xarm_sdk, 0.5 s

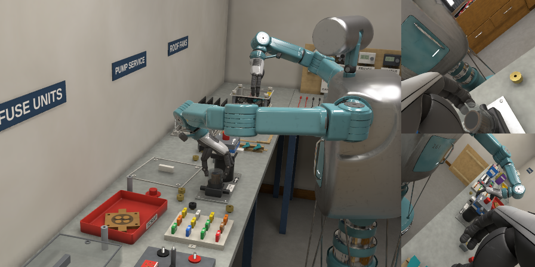R 433 -361 253, 0 0 -100, 0 100 0, 34, tips 15 22 124, 24 71 125, 6 71 125. L 481 137 83, 0 0 -100, 98 18 0, 41, tips 14 -19 124, 24 -74 125, 6 -74 125. Base. Camera 184 1537 699, 23 -92 -32, -97 -26 4
right.set_servo_cartesian([432.6, -361.4, 253.0, 179.9, 0.2, 179.7])
right.set_gripper_position(299)
right.move_thumb(14.8, 22.2, 124.4)
right.move_index(24.1, 70.9, 125.3)
right.move_middle(6.3, 71.0, 125.3)
left.set_servo_cartesian([480.5, 137.1, 82.6, 179.8, -0.1, 100.4])
left.set_gripper_position(360)
left.move_thumb(14.3, -18.7, 124.2)
left.move_index(24.0, -74.3, 125.1)
left.move_middle(6.4, -74.4, 125.1)
base.move(0.0, 0.0, 0.0)

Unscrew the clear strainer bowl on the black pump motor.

right.set_servo_cartesian([432.8, -361.0, 253.2, 180.0, 0.1, 179.7])
right.move_thumb(14.9, 21.7, 124.5)
right.move_index(24.0, 70.9, 125.3)
right.move_middle(6.3, 70.7, 125.2)
left.set_servo_cartesian([480.0, 138.2, 82.7, 179.7, -0.1, 162.8])
left.set_gripper_position(227)
left.move_thumb(16.2, -37.4, 120.2)
left.move_index(22.7, -65.0, 123.2)
left.move_middle(6.2, -64.8, 122.1)
base.move(0.0, 0.1, 0.0)
